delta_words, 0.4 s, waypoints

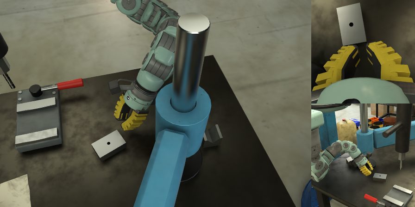R -83 643 423, -49 82 -31, -53 0 85, 12. Camera 703, 0 80 60, 100 0 0

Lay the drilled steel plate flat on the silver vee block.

R left 11 down 1 near 13 ccw 1 tipright 1 open 28
